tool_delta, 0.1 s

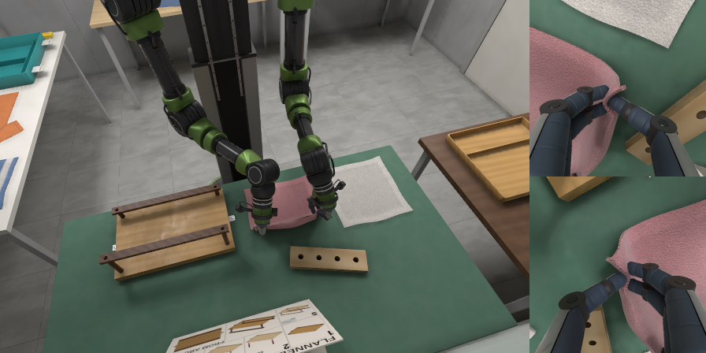R -40 902 456, -1 100 5, 9 -5 100, 0, tips 0 2 142, 12 18 146, -12 17 145. L 154 902 504, -1 100 5, 52 5 -86, 0, tips 0 -1 143, 12 -18 146, -12 -18 146. Base. Camera 1773, -3 80 60, 100 4 0

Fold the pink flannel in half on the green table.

R513539485498501500500t500509495i500490496m500491497 L513459485502501500499t500489494i500511496m500510497 B500500500
